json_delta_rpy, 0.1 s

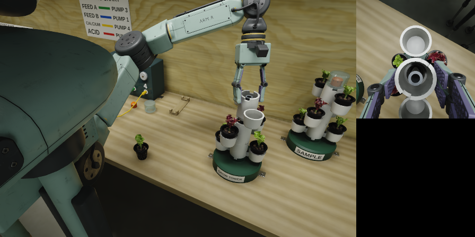R 573 -360 288, -32 -12 -94, -35 94 0, 56. Base. Camera -35 -355 606, 77 28 -57, 33 -94 -1

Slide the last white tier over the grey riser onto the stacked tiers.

{"arm": {"position": {"x": 0.4, "y": 0.0, "z": -2.7}, "rotation": {"roll": 0.0, "pitch": 0.0, "yaw": 0.2}, "grip": 0.41}}
